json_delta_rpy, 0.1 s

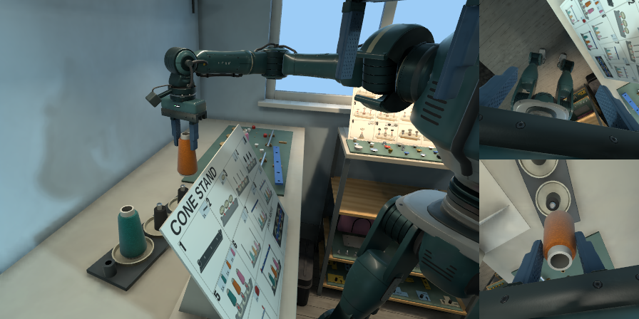R 438 -487 1019, -1 -1 -100, 56 -83 1, 44. L 352 -9 1257, 0 0 -100, 0 -100 0, 110. Base. Camera 635 187 1295, -43 -80 -42, -89 46 3

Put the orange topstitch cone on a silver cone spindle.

{"right": {"position": {"x": 17.0, "y": 15.4, "z": 1.0}, "grip": 0.29}}
